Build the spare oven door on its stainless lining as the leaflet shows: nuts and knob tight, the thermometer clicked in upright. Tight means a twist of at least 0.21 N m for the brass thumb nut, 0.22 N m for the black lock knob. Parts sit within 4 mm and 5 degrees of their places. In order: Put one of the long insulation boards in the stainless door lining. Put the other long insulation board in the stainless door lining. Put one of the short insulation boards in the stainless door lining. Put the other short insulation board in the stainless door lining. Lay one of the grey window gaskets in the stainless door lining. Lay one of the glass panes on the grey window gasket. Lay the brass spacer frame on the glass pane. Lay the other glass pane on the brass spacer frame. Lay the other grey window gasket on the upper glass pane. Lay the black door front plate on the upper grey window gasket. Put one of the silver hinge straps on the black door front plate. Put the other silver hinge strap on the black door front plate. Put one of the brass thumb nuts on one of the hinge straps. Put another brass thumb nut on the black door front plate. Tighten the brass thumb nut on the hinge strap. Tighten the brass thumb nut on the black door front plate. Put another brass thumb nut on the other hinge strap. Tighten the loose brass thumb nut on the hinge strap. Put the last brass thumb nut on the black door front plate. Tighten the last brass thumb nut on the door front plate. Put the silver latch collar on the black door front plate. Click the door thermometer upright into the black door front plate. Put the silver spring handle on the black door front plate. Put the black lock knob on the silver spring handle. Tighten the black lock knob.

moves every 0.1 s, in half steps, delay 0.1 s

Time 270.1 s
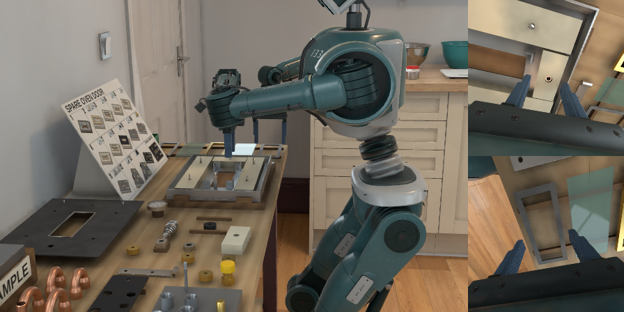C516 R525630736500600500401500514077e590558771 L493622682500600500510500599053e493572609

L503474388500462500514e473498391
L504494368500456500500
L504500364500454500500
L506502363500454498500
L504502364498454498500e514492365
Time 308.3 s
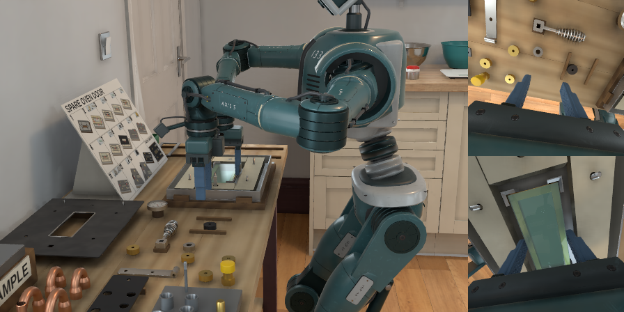C516 R489629656500600500401500515073e500557728 L481610559500600500513499599053e536560509

hold
R500496500
R500482500
R496466506
R490450525
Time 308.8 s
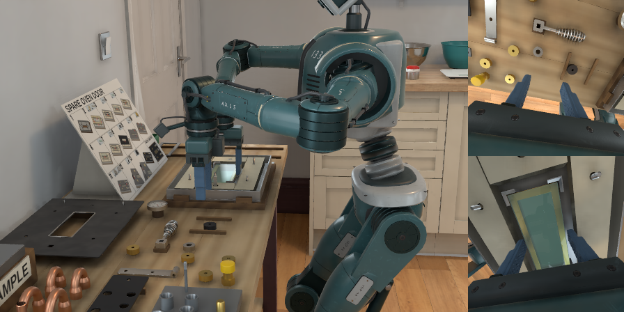C516 R489628656500600500401500515073e501556728 L481610559500600500513499599053e536560509

R477450550
R463470578
R452494601500500500460e544490567
R447506612500500500460
R445508614500500500460
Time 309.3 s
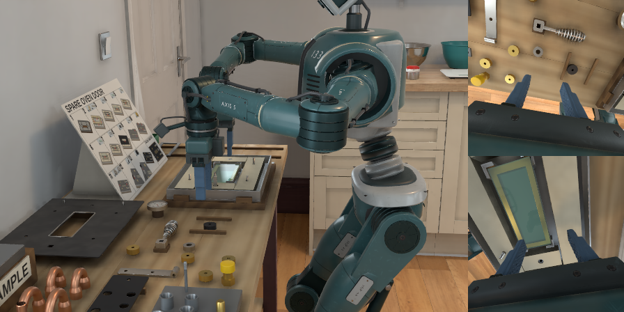C516 R482620671500600500401500515072e508552740 L481610559500600501513499599053e537560509

R447510614502500500461
R447510614502500500500
R447510614
R445510612
R445510612
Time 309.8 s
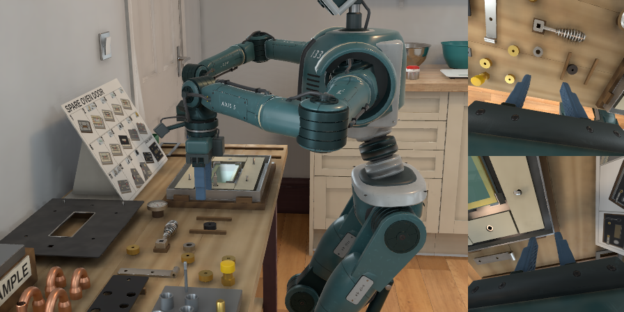C516 R468622701500600500401500515027e519553754 L481610559500600501513499599053e537560509

R445510612e517500513
R447510612500498500500
R447510612
R449512609
R452516599
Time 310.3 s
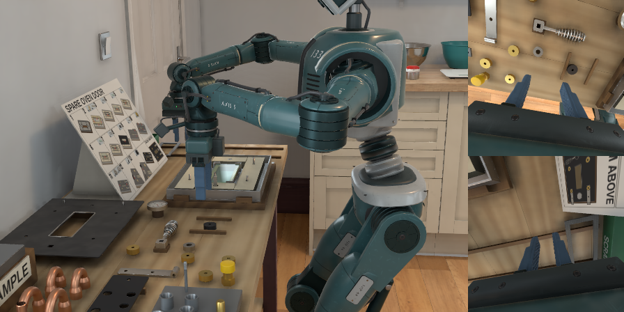C516 R455624727500600500401500514024e522555756 L481610559500600500513499599053e537560509

R464522572
R479524541
R491516515
R496506502
hold
